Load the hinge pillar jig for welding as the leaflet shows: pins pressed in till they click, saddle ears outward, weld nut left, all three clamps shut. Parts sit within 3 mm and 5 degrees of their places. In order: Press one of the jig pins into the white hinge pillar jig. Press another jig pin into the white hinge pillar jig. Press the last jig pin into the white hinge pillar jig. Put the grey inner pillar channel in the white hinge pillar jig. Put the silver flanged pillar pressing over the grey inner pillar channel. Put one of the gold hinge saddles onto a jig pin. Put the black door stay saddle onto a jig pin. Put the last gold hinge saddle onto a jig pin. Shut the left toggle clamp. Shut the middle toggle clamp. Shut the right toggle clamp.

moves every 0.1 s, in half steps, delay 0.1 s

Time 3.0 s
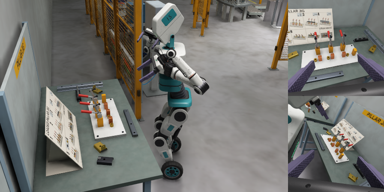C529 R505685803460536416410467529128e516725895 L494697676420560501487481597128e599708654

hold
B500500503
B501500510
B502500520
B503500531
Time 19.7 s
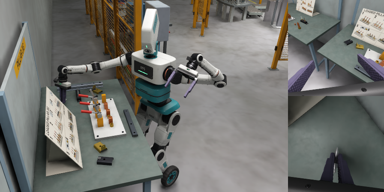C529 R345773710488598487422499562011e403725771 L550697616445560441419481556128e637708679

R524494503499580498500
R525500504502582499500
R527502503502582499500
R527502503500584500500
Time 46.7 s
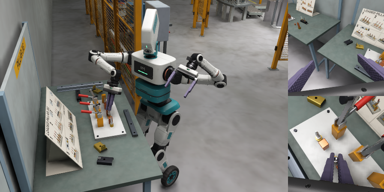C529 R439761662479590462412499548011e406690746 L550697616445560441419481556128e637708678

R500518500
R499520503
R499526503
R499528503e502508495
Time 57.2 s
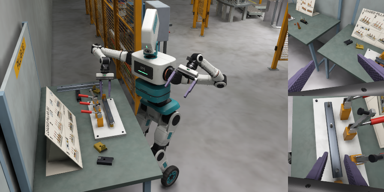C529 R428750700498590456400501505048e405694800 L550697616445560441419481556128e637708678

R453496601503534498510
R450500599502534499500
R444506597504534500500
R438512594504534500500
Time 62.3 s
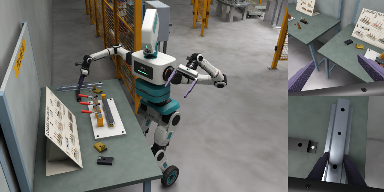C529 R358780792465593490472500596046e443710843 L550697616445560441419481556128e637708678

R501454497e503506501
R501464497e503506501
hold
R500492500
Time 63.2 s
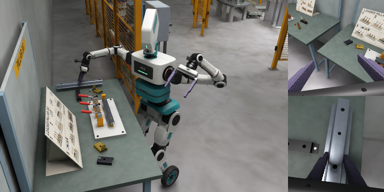C529 R358772792464593490472500596046e443711843 L550697616445560441419481556128e637708678

R522420499500532500500
R527406499500536500500
R528398501500538500500e482498492
R529398502500540500500e472498486
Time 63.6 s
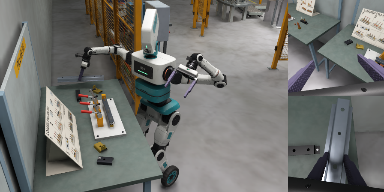C529 R362757792463593498495500600046e442710843 L550697616446560441419481556128e637708678

R528400501501540502500e465492483
R528404501501538502500e460486477
R522428499500528500500
R513454499498516501500
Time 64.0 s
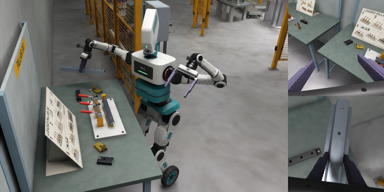C529 R368736793464593510526500597046e434708838 L550697616446560441419481556128e637708678

R510468501500512500500
R510468501500512500500e488484495
R509468500500510500500e497470499 Le503498501
R510470501500510500500e503464501 Le500498500
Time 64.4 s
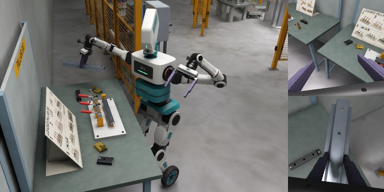C529 R370729793466593513537500593046e431705836 L550697616445560441419481556128e637708679

R511468499500512500500e503462501 Le502500499
R511462499499512503500e503460498
R511464499501512502500e506456499
R509462500501512502500e506458499
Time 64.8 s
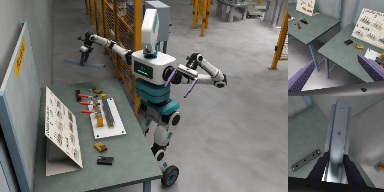C529 R372723794467593517545500589046e432697836 L550697616446560441419481556128e637708679

R506472499501508502500e503470496
Re505488502
R502492499498500501500
hold
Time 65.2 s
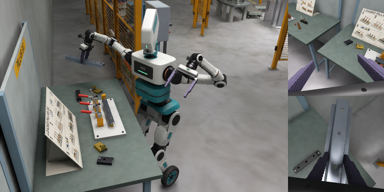C529 R373718793468593519550499586046e432691836 L550697616445560441419481556128e637708679

hold
B495500505
B486500517
B475499531
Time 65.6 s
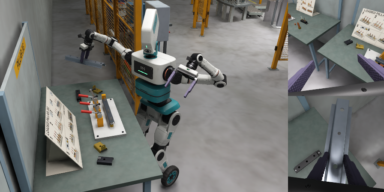C529 R374718792468593518549500587046e432691835 L552697617446560441419481555128e641708683

R504494500 B464499544
L505500502 B455498555
L505500502 B449497563
R503494501 B444496569
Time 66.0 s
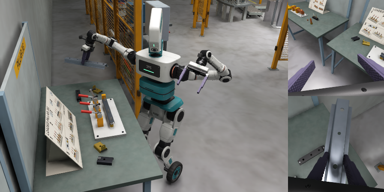C529 R378719783466593514538500592046e431691833 L576697631454560435413481545128e655708705

R502494499 L502498503 B441496572
B441496573
L503500501 B443496571
B448497565
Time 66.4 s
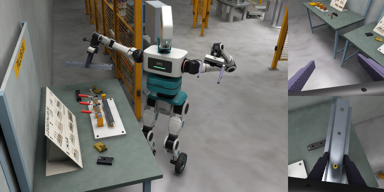C529 R388718769464593507518500598046e428691829 L616697664469559426405481525128e675708753

B454497557
R500496500 B462498548
L498502497 B471499536
R500496500 L498502497 B482500523
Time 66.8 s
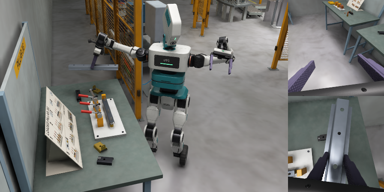C529 R400718759463593499498500600046e428691825 L643697700484559421402481506128e685708801

R500496500
R501496502 L497500495
hold
R501496502
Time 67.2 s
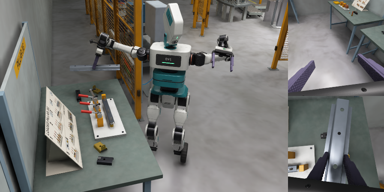C529 R401718758463593498495500600046e428691825 L646697704486560421402481504128e685708804

L504500503
hold
hold
B501500500
B504500504
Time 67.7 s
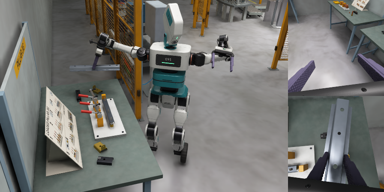C529 R401718758463593498495500600046e428691826 L646697704486560421402481504128e685708804

B511500511
B520500518
B528501525
R502496495 L501502497 B536501533
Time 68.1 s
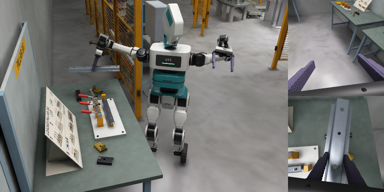C529 R401718749463593497492500600046e426691817 L647697702488559420402481501128e684708803

B543501539
B549502545
L502502499 B554503550
B559503554
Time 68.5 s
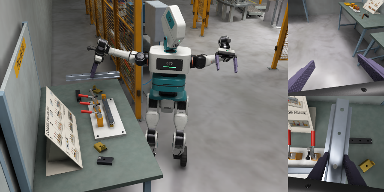C529 R404718712464593493481500598046e421691783 L654697695498559420402481489128e679708799

R503494498 B563503558
B566504561
B568504563
B570504564
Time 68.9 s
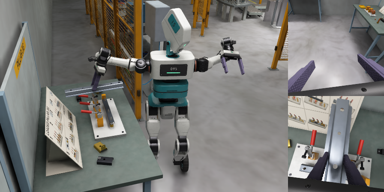C529 R417718659466593487464500593046e421691731 L666697686512559420406481472128e672708793

B570504564
B569504563
B567504562
B564504559
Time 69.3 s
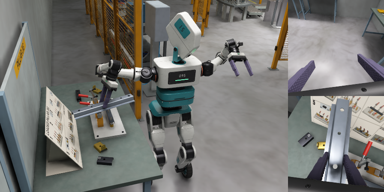C529 R446718596469593480444500583046e436691661 L683697677529560425414481452128e664708782

R502494503 B560503556
B556503551
B551502546
B544502541
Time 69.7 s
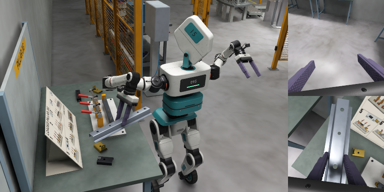C529 R473718558473593475433500574046e451691627 L696697674540560430422481440128e662708776

R500494504 B537501535
B530501528
R498494505 B523500521
B515500514
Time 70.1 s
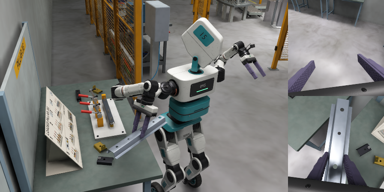C529 R497718533475593472425500566046e467691599 L705697672547560435429481432128e660708770

R496494505 L500498500 B507500506
hold
L499500503
hold
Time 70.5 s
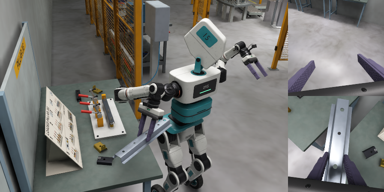C529 R502718528476593472423500564046e470691594 L707697672549560436431481430128e660707769

hold
hold
B501500497
B503500491
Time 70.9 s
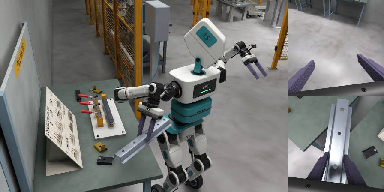C529 R502718528476593472423500564046e470691594 L707697672549560436431481430128e660708769

B505500483
B507500475
R499494503 B509500468
L500500500 B512499461
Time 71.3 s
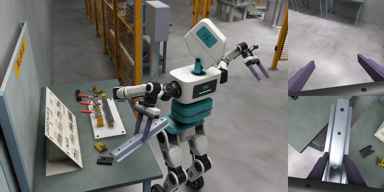C529 R494718531475593473427500569046e466691600 L708697662545560433427481434128e669708760

B514499454
L501500497 B515499448
R499496503 B517499442
B519499437
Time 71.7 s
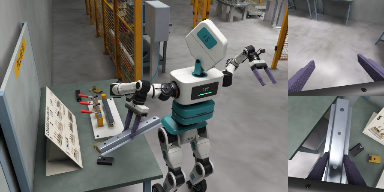C529 R480718539472593477436500577046e462690610 L709697642536560428419481444128e681707746

B520499432
B521499428
B522499424
L500500500 B523498422
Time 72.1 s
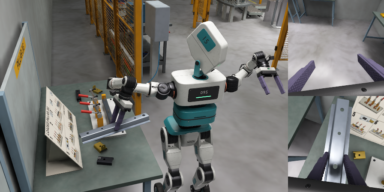C529 R459718555467593483454500589046e456690628 L704697608520560422409481462128e698707716

B523498420
R501496502 B524498419
B524498418
B524498418
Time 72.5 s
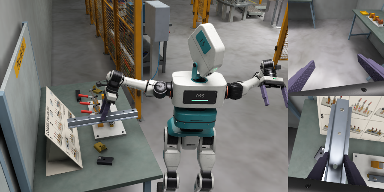C529 R439718580464593491477500597046e454690651 L690697571501560420403481485128e710707677

B524498419
B523499421
B522499423
B522499426
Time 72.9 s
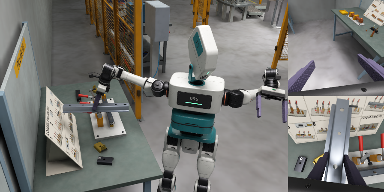C529 R426718608463593500501500600046e458690675 L666697538481560422402481509128e713707636

B521498430
B519498434
B518499439
L504500503 B516500444
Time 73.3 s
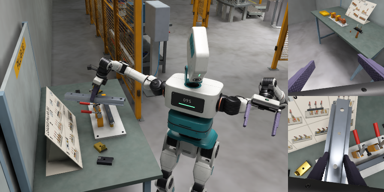C529 R420718636464593508523500597046e465690693 L640697515465560428407481530128e706707600

B515500451
R502494499 B513499457
B511499464
R502496499 B508500471
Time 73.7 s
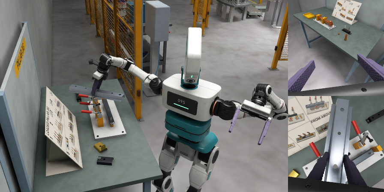C529 R420718657466593514539500592046e475690707 L616697501453560435413481546128e695707573

L504500500 B506500479
R503494498 B504500486
R501494497 L503500501 B502500493
hold
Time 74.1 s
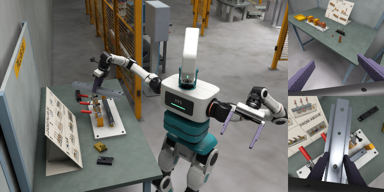C529 R421718664467593516544500590046e477690710 L608697498449560438416481550128e692707566

hold
hold
hold
R521498505500514500500e513484507
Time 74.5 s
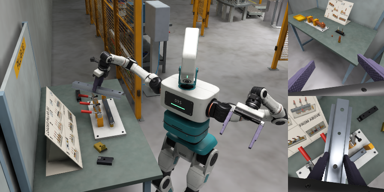C529 R421718664467593516545500590046e477691710 L608697498449560438416481551128e691708566

R543500511500528500500e524470510
R561500514503538501500e536456515
R570504519501546502500e546444513
R572510519500550500500e553434509
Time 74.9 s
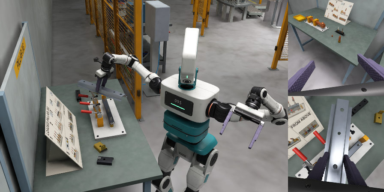C529 R428719666470593523561500579046e482685712 L608697498449560438416481551128e691708566

R567516518499550498500e554432502
R555524513499550498500e545432491
R539538508500550500500e531436481
R504558500502540499500e496456472
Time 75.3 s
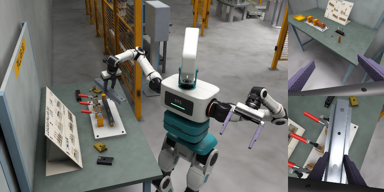C529 R442724670481593532587500550046e493670713 L608697498449560438416481551128e691708566

R475576491502528499500e459492472
R466588489500516500500e449520482
R476590493498506501500e458528491
R488574495498502501500
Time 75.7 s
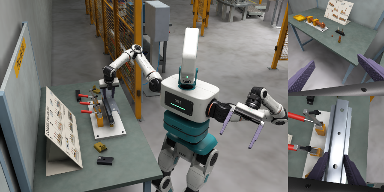C529 R439741670490592537596499528046e487667707 L608697498449560438416481551128e691708566

R496552497
R499524498
hold
hold
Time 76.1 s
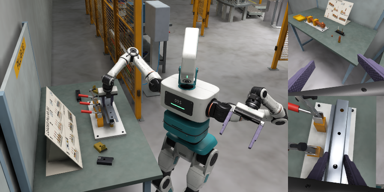C529 R438754669490593536596500527046e482671706 L608697498449560438416481551128e691708566

hold
R502494499
hold
hold
R502494499
hold
R502494499
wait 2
R502504499503500501500
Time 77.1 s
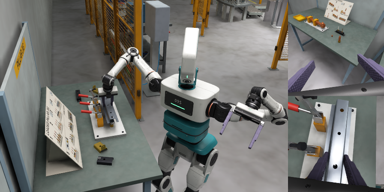C529 R438754669490593536596500527046e482671706 L608697498449560438416481551128e691708566

R501516502
R501520502
R502518499
R502518499
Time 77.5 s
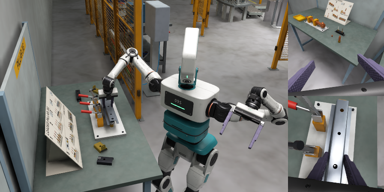C529 R438757669490592537596499527046e481672706 L608697498449560438416481551128e691708566

R502520499
R501522497
R502520499
R502516499
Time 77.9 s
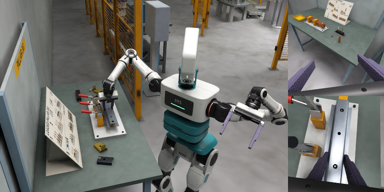C529 R438763669490592537596500527046e479674705 L608697498449560438416481551128e691708566

R500514500
R500514500
R502512499
R502506499
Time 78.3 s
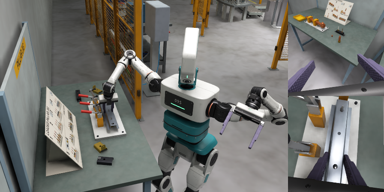C529 R438768669490592537596500527046e477676705 L608697498449560438416481551128e691708566

hold
R502502499500500500500
hold
R500496500
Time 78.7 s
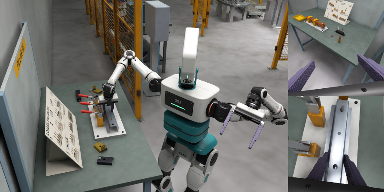C529 R438768669490592538596499527046e477676705 L608697498449560438416481551128e691708566

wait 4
R502496499
hold
hold
R500496500500500500511
R500500500
hold
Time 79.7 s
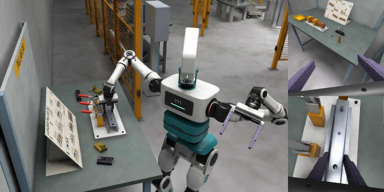C529 R438768669490592537596499527046e477676705 L608697498449560438416481551128e691708566

hold
hold
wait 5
R500480500
R499458503502498499500
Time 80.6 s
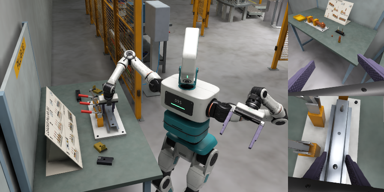C529 R438768669490592537596499527057e477676705 L608697498449560438416481551128e691708566

R503446521503490501500
R507444542505480502500
R511448558506474503500
R513458564506472503500
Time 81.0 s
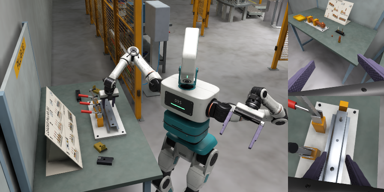C529 R438758674486591539594499534057e485668707 L608697498449560438416481551128e691708566

R510472556506476503500
R507482542505482502500
R503492521503490501500
R501498506
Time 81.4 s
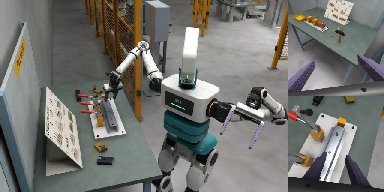C529 R441750687477589539586500552057e503660711 L608697498449560438416481551128e691708566

hold
hold
B500500496
B499500485
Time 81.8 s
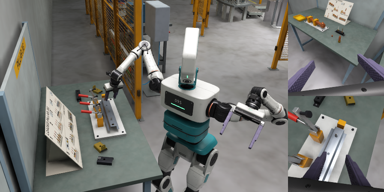C529 R441751687477589539586500552057e503660711 L608697498449560438416481551128e691708566

B497500469
R501500502 L498500501 B496500454
R502500503 B495500442
B494500435
